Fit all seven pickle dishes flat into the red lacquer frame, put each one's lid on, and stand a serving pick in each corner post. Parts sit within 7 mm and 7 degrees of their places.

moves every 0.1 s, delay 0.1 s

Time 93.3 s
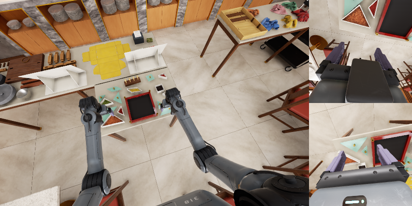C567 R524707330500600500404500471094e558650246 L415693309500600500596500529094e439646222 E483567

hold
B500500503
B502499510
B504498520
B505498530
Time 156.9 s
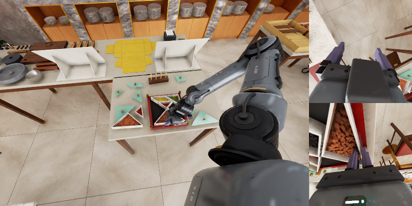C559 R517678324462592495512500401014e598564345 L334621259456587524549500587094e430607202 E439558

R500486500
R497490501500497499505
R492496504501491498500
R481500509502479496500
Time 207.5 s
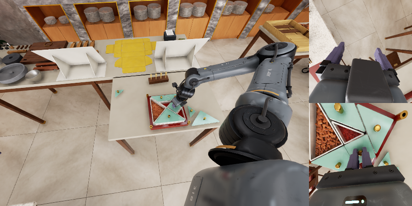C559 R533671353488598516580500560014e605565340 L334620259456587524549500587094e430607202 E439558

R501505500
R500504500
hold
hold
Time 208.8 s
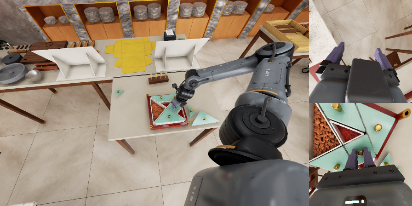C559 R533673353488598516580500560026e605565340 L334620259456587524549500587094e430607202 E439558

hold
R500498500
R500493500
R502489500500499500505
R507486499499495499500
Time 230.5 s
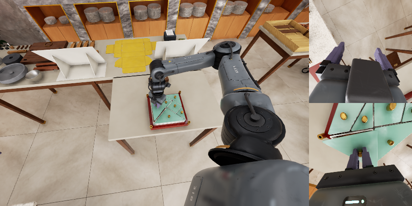C559 R501665348500600500580500440015e570574355 L334621259456587524549500587094e430607202 E439558

R501509500
R500503500
R500501500
hold
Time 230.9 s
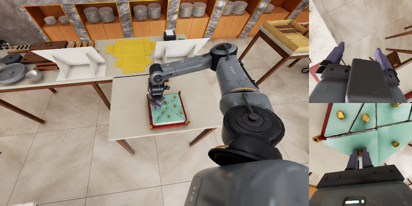C559 R500670348500600500579500439015e569575355 L334621259456587524549500587094e430607202 E439558

hold
hold
R500500501
R500502500501501499500
R500503500
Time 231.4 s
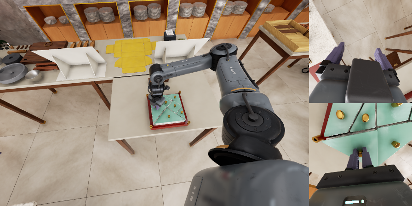C559 R501670349500600500579500439015e569576355 L334621259456587524549500587094e430607202 E439558

R500503500500500500500
R500504500
R500504500
R500503500
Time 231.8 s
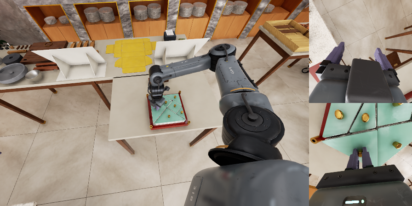C559 R501672348500600500579500438015e568576355 L334621259456587524549500587094e430607202 E439558

R500503501
R500504501
R500504500
R500503500
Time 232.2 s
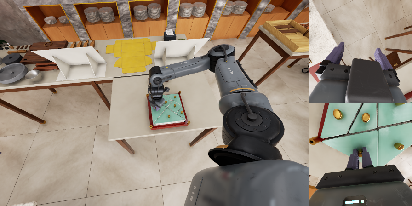C559 R501674349500600500579500438015e567577355 L334621259456587524549500587094e430607202 E439558

R500502500
R500499500
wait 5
R500500500500500500512
hold
hold
hold
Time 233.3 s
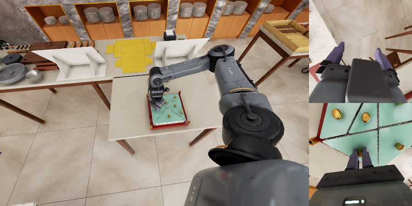C559 R501674348500600500579500438015e567577355 L334621259456587524549500587094e430607202 E439558

hold
hold
hold
R500496500
R500489500
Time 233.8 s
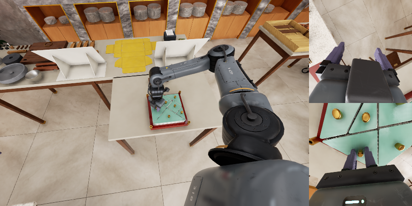C559 R501674348500600500579500438027e567577355 L334621259456587524549500587094e430607202 E439558

R500477503500501500500
R500465507499503500500
R500467520498511502500
R499478537496520504500
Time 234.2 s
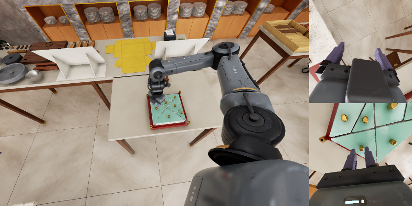C559 R500662351499600500576500435027e570574355 L334621259456587524549500587094e430607202 E439558

R500490551495527506500
R499496559495531507500
R499499563495533508500
R498500564497533509500
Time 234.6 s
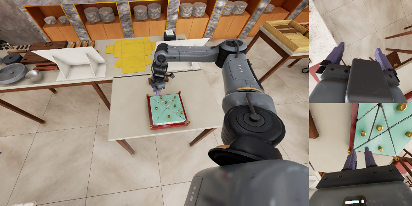C559 R500658374489599495542500409027e574571355 L334621259456587525549500587094e430607202 E439558

R499500564499533509500
R499500565500533509500
R499500565501533510500
R499500564502533510500
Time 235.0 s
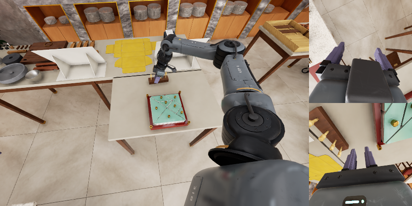C559 R500658402474596501493500400027e573572355 L334621259456587524549500587094e430607202 E439558

R500501556502528507500e484504502
R499503543503521505500
R498505526503513504500
R500510510
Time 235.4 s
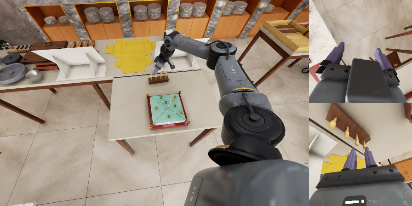C559 R500658424467593516457500410027e567575356 L334620259456587524549500587094e430607202 E439558

R499509502501501500500
R499506500
hold
R500501500500500500500
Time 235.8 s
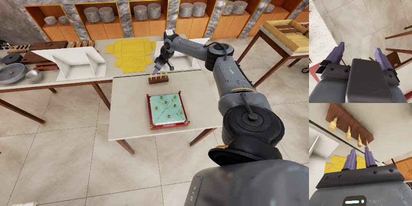C559 R500662426467593517454500411027e565576356 L334620259456587524549500587094e430607202 E439558

hold
hold
R500502500
R500505500500501500500
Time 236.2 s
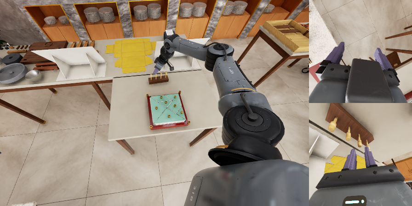C559 R500662426467593517454500411027e565576356 L334620259456587524549500587094e430607202 E439558

R500511500
R500516500
R500519500
R500518500500500500473
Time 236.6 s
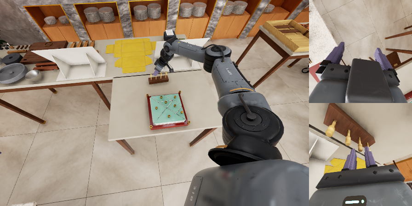C559 R500667426467593517454500411027e564578356 L334621259456587524549500587094e430607202 E439558

R500513500
R500507500
hold
hold
